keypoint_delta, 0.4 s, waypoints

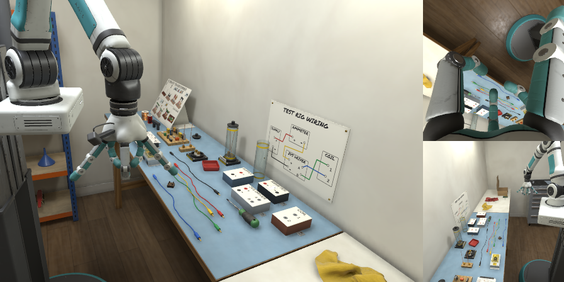R -184 344 643, 0 100 0, -25 0 97, 42, tips 0 -30 132, 111 -36 131, 17 23 133, -17 23 133, -110 -36 131. Base. Camera 665, 2 36 93, 100 -7 0

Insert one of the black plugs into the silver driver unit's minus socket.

R500500500501500496499500505t500500500i503499497m501501500r499501500l497499497 B554391564
